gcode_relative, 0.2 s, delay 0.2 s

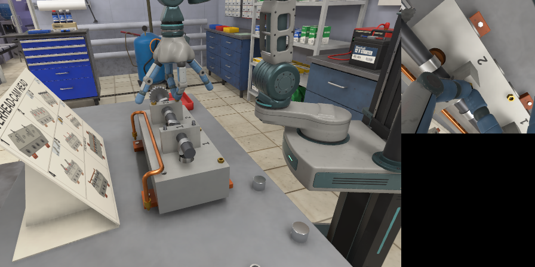R 514 56 179, 1 0 -100, -54 84 0, 0, tips 0 -8 155, 110 0 149, 0 6 155, -110 0 149. Base. Camera 386 738 413, 8 -88 -47, -100 -8 -3

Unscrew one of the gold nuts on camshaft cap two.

G91 G1 X0.1 Y-0.4 Z2.0 A-0.2 B0.0 C0.3 S9.5
M100 (thumb) 0.0 -17.1 7.4
M100 (index) 10.7 0.0 -8.2
M100 (middle) 0.0 24.5 12.4
M100 (ring) -10.5 0.0 -7.6
